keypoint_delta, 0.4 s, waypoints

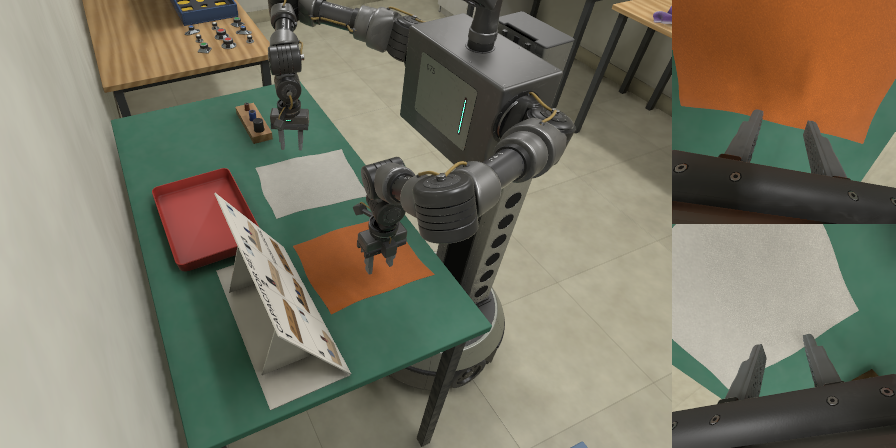R -134 927 1256, -1 100 1, -100 -1 4, 44. L 113 958 801, 0 100 0, 90 0 43, 48. Base. Camera 1032, 0 71 70, 100 0 0

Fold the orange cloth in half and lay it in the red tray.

R582500359505499515499500482 L500500500 B500500500
